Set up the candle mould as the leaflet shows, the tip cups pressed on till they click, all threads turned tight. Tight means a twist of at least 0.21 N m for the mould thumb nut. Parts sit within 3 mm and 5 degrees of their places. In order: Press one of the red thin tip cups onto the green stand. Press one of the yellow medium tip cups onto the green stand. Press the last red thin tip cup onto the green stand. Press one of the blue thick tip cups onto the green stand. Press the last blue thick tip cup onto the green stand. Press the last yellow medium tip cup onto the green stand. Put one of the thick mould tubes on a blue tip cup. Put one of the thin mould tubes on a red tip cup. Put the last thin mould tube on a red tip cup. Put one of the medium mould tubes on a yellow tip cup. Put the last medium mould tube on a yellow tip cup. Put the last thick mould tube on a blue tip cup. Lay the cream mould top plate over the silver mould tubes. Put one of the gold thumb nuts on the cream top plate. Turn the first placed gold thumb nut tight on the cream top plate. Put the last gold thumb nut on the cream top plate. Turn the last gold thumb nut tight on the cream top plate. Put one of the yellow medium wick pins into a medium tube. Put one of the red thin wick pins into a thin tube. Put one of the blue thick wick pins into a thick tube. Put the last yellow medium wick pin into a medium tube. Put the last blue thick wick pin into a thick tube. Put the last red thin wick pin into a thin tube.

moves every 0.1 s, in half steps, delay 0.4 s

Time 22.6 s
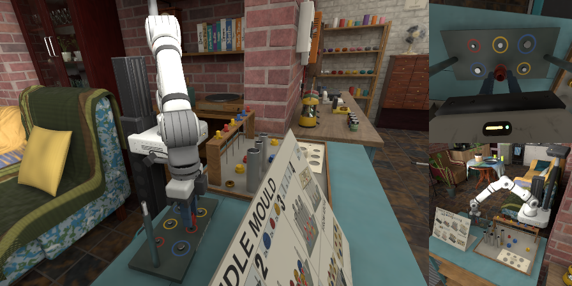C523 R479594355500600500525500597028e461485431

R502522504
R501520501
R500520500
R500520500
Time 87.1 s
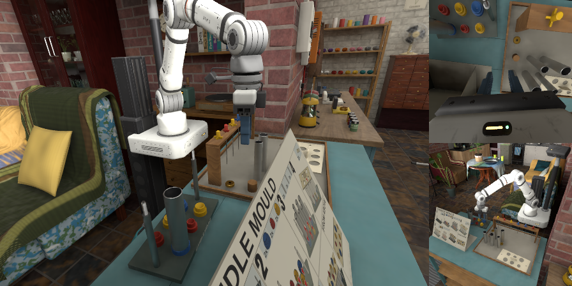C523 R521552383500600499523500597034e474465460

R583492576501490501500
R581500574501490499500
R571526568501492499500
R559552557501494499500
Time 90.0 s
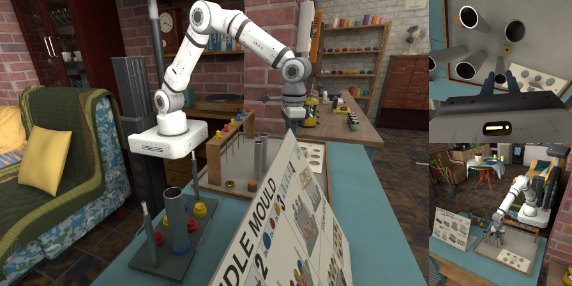C523 R558573417500600500508500600025e493470468

R499476501
R499448501
R499416501
R497400500
R497390497
R491392495500498500500
R477400484
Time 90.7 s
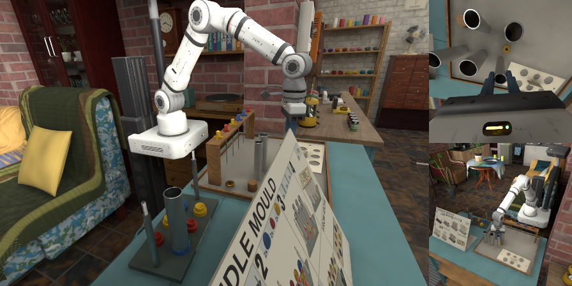C523 R558566418500600500508500600025e490468470

R458412469500496500500
R436440452500494500500
R421472441500492500500
R415500436500492500500
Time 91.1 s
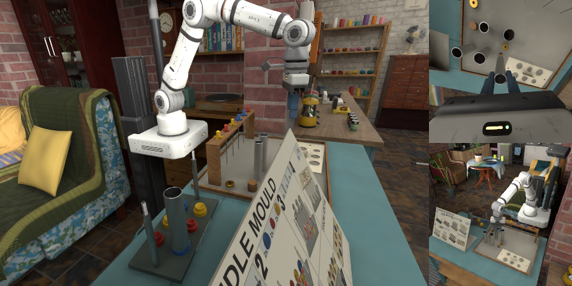C523 R557544417500600500507500600025e484463473

R414514437500492500500
R414522437499490501500
R414524437499490501500
R415524436499492501500
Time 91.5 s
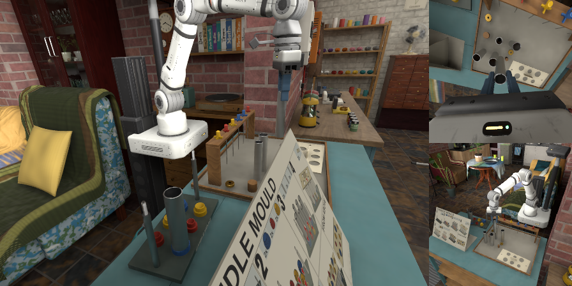C523 R543533406501600500502500600025e477461471

R414524437500492500500
R414524437500490500500
R412524436500490500500
R414522435499492501500
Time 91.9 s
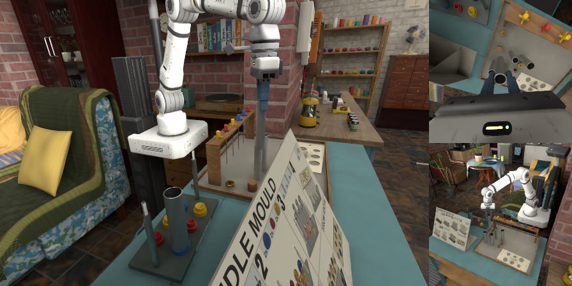C523 R525538393500600500496500600025e471461466

R414522437499492501500
R414522437499492501500
R414522437500492500500
R415524436500490500500
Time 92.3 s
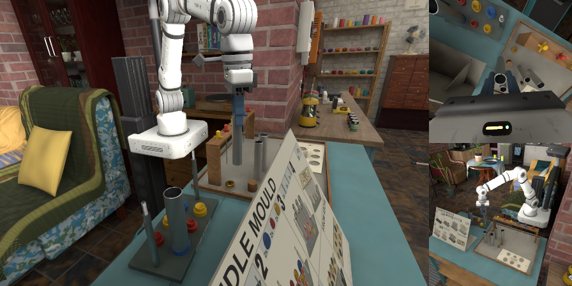C523 R507543380501600501489500599025e465463459

R415524436499490501500
R414524437499492501500
R414524437500492500500
R414524437500492500500
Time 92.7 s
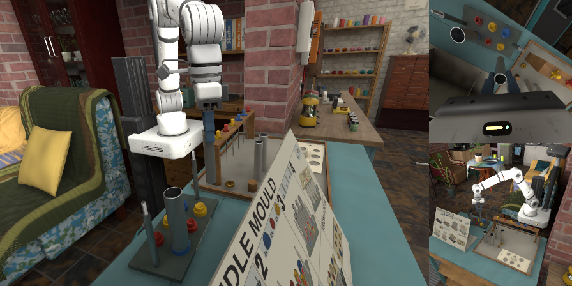C523 R489548366501600501483499599025e460467451

R419526440499492501500
R444536460499494501500
R471544479
R493530493
